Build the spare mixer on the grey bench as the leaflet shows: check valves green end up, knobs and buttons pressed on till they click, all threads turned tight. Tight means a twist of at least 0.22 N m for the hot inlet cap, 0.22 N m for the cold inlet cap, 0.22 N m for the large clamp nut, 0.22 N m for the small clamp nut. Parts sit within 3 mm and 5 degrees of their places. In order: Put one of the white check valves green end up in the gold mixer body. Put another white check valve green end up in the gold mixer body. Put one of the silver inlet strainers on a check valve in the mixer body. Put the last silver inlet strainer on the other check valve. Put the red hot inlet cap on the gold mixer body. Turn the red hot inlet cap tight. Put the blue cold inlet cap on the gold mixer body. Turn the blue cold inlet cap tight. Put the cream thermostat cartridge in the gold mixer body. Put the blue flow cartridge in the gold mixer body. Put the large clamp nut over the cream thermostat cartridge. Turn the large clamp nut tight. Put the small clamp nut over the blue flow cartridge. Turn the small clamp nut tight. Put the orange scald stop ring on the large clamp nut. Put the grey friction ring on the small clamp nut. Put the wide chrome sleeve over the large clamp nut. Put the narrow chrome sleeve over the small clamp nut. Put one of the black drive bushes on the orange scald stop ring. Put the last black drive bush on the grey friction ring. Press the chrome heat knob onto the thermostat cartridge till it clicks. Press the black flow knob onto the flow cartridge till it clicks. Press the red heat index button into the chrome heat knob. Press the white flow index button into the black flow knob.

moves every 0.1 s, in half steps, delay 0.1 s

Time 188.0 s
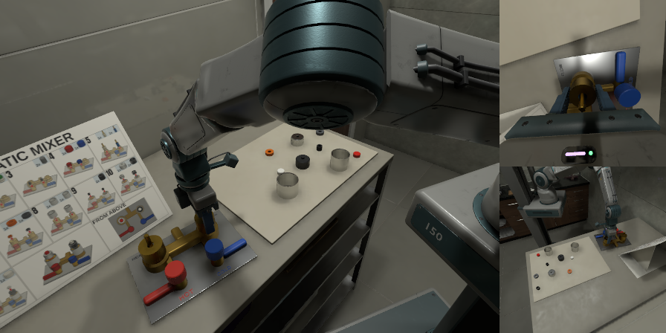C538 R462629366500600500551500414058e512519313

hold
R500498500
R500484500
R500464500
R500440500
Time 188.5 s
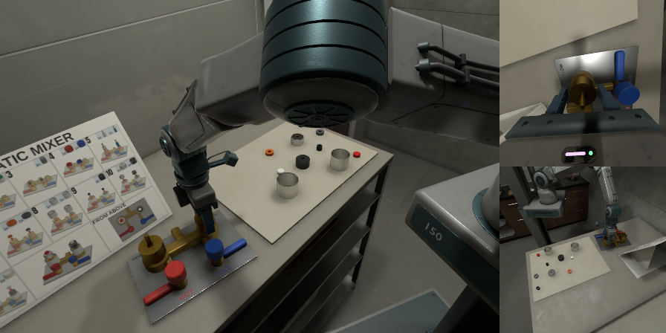C538 R462627366500600500550500414058e512519313

R504424505500498500496e519458489
R512430521500494500500
R522450541500488500494
R537478569500478500500
R547498590500468500496
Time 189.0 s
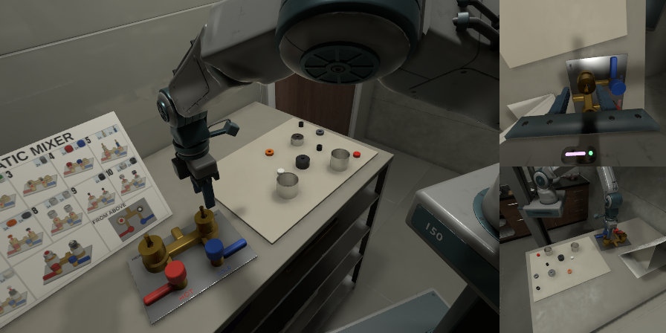C538 R465611371500600500556500417050e516509313

R554512599500462500500
R554518599502460499496
R554520599502460499500
R552520599500460500500
R552522599500460500500
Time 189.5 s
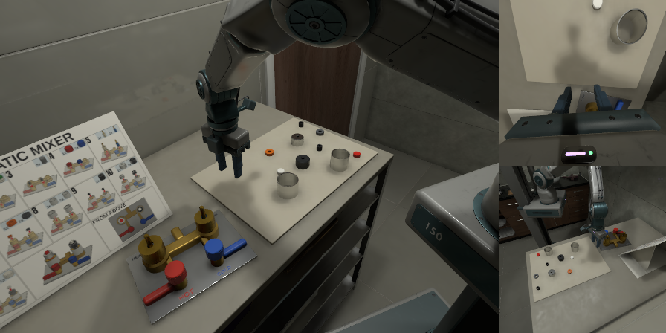C538 R479615397500600500581500441042e517506332

R552522599500460500500e509516580
R554522599502460499500
R554522599502460499500
R551522598501460502500
R550522596500460500500
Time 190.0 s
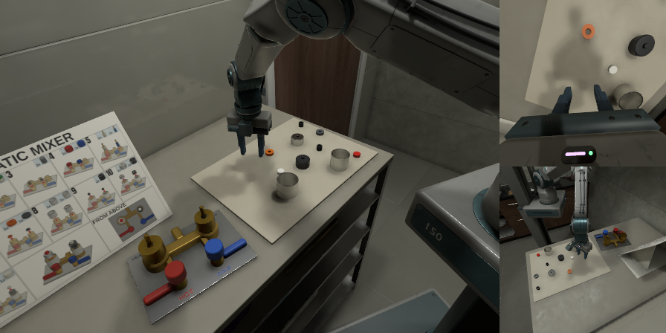C538 R493621423500600500597500474042e520510354

R546524587500462500500
R541528576500464500500
R532536558501474502500
R521538539503484501500
R509530520
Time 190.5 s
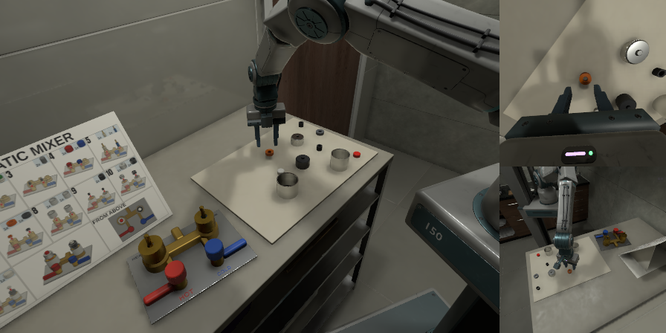C538 R504629442500600499600500503042e526518373

R503518505500498500500
hold
hold
hold
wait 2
R500510500
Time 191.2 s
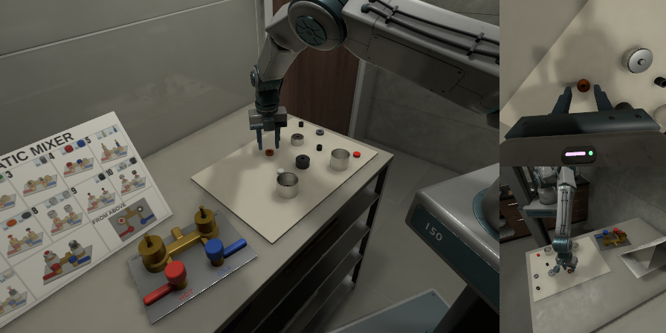C538 R504632444500600500600500505042e527521376

R503518501
R503526501
R503526501
R500518500
R500510500
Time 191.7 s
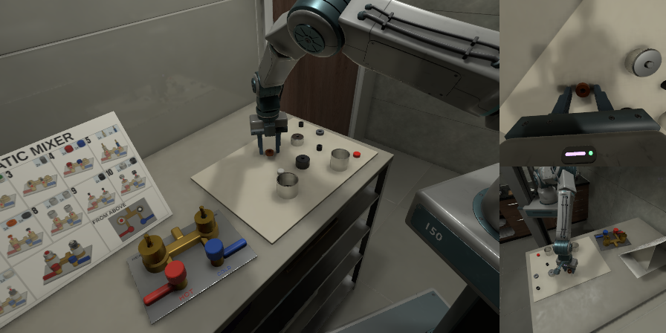C538 R505638444500600500600500505042e527524377

R500504500
hold
R500500500500500500460
R500500500500500500460
R500500500500500500460
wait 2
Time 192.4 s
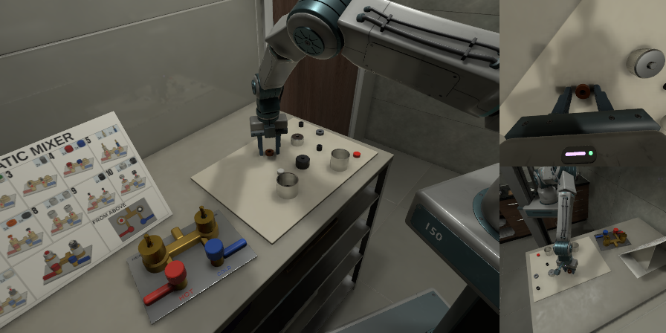C538 R505639444500600500600500505042e527525378

R500500500500500500463
hold
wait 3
R498484496
R493466490500498500500
R478452468500494500500
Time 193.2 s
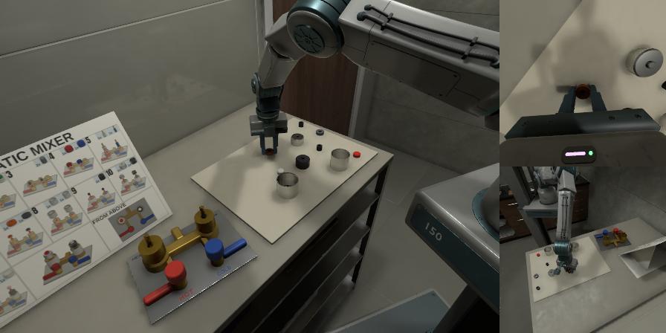C538 R504637444500600500600500505027e527524378

R459448442500490500500
R444454420500482500500e476458432
R438464412500478500500e475466428
R436472407499476498500e479472432
R434474407499476498500
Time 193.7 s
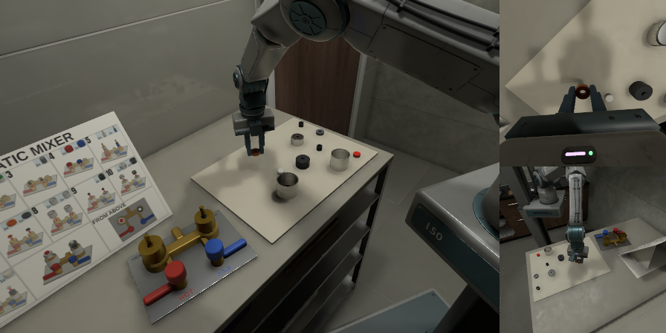C538 R492625426500600500598500519027e523514364

R433476406500476500500
R433476406500476500500
R435478405500476500500
R434476407500476500500
R434476407500476500500
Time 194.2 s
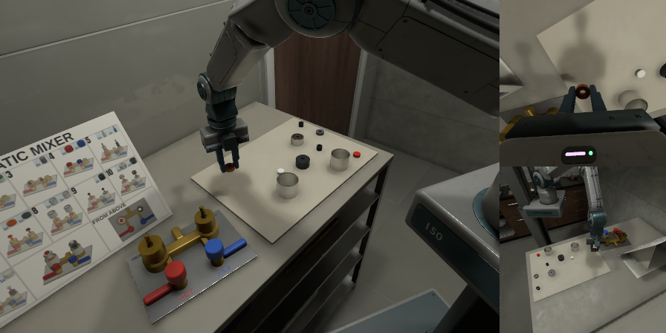C538 R474619402500600500592500540027e519508347

R434476407500474500500
R435476405498476501500
R436476407498476501500
R434476407500476500500
R434478407500476500500
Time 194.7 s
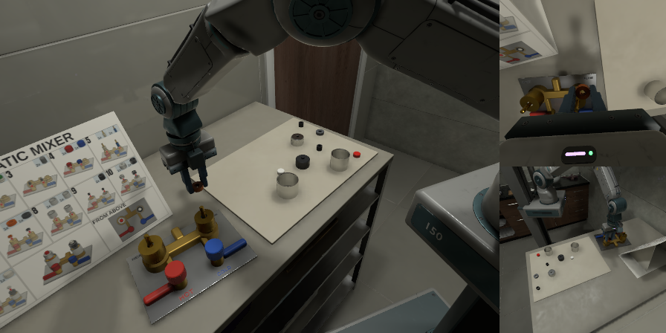C538 R457613377500600500580500559027e517507334

R434478407500476500500e488518452
R438480412500476500500
R441486417500476500500
R448492427501480502500
R460508444498486501500
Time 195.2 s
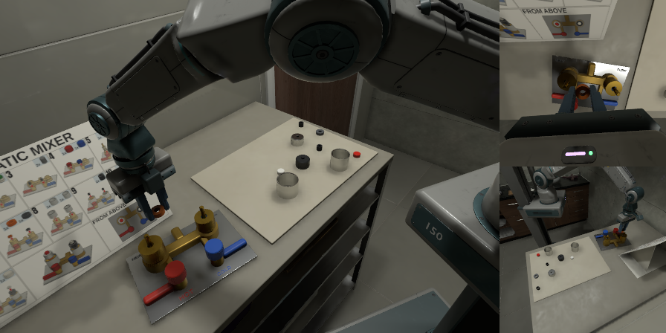C538 R441608354500600500566499575027e514511323

R472520460498492501500
R487522482
R495514494
R500506500
hold
